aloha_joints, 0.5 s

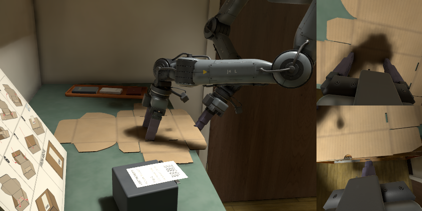R joints 27 28 -106 100 42 -65 59, 316 -53 782, 57 6 -82, 10 -99 0, 0. L joints 17 4 -34 76 -16 -75 50, 517 51 818, 26 0 -96, 0 -100 0, 90. Torso joints 537. Base. Camera 624 1017 1242, -13 -93 -33, -99 13 2
[0.299, 0.066, -0.592, 1.328, -0.285, -1.307, 0.865, 0.96, 0.463, 0.492, -1.850, 1.737, 0.740, -1.137, 1.033, 0.00, 0.537, 0.000, 0.000, 0.000]

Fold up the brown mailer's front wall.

[0.288, 0.071, -0.605, 1.316, -0.277, -1.287, 0.869, 0.96, 0.481, 0.533, -1.779, 1.830, 0.685, -1.189, 1.007, 0.00, 0.536, 0.000, 0.000, 0.000]
